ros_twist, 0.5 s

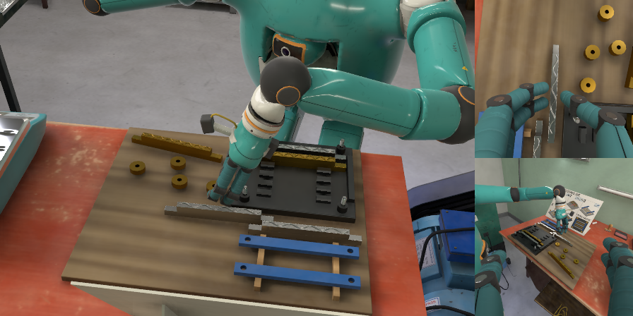R 247 -266 317, 63 71 -32, 78 -58 23, 126, tips 0 -75 146, 12 74 147, -12 74 147. L 584 0 83, 10 -37 -93, -96 -27 1, 15, tips 0 17 144, 12 -15 146, -12 -15 146. Base. Camera 1238 272 725, -73 -27 -63, -38 93 3

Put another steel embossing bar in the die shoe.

right_twist: {linear: {x: 0.000, y: 0.000, z: 0.000}, angular: {x: 0.00, y: 0.00, z: 0.00}}
right_gripper: {position: 0.126}
right_thumb: {thumb_x: 0.000, thumb_y: 0.000, thumb_z: 0.000}
right_index: {index_x: 0.000, index_y: 0.000, index_z: 0.000}
right_middle: {middle_x: 0.000, middle_y: 0.000, middle_z: 0.000}
left_twist: {linear: {x: 0.000, y: -0.001, z: -0.021}, angular: {x: 0.00, y: 0.00, z: 0.01}}
left_gripper: {position: 0.023}
left_thumb: {thumb_x: 0.000, thumb_y: 0.007, thumb_z: 0.002}
left_index: {index_x: 0.000, index_y: -0.009, index_z: 0.001}
left_middle: {middle_x: 0.000, middle_y: -0.008, middle_z: 0.001}
cmd_vel: {linear: {x: 0.000, y: 0.000}, angular: {z: 0.000}}
